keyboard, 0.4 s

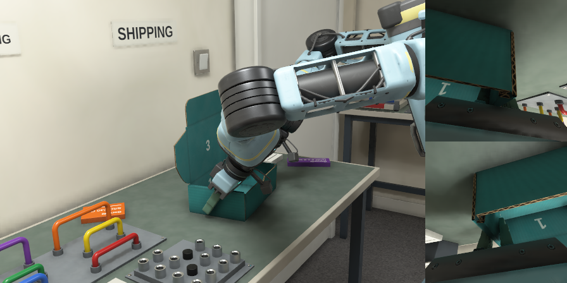R 89 417 1218, -52 82 25, -45 -2 -89, 14. L -21 437 1013, -50 82 26, -45 1 -89, 21. Base. Camera 1265, -1 26 97, 100 4 0

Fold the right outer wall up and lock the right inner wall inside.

R> r5 x6 L> x1
